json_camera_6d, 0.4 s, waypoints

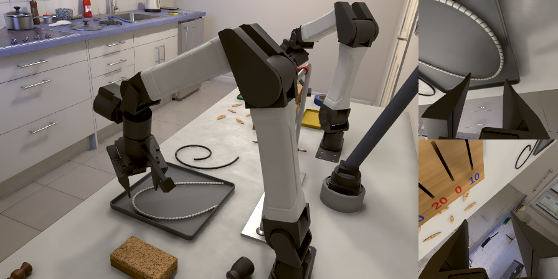R 202 -164 1242, -83 56 1, -14 -20 -97, 75. L -151 113 791, -15 71 69, -89 21 -41, 59. Camera 506, 5 -90 -44
{"right": {"position": [0.202, -0.164, 1.242], "rotation": [0.541, 0.804, -0.248, -0.144, -0.202, -0.969], "gripper": 0.075}, "left": {"position": [-0.151, 0.113, 0.791], "rotation": [0.435, 0.677, -0.594, -0.887, 0.209, -0.411], "gripper": 0.059}}

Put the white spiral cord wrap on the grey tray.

{"right": {"position": [0.202, -0.164, 1.242], "rotation": [0.541, 0.804, -0.247, -0.144, -0.202, -0.969], "gripper": 0.075}, "left": {"position": [-0.145, 0.065, 0.756], "rotation": [0.439, 0.682, -0.585, -0.882, 0.205, -0.423], "gripper": 0.075}}
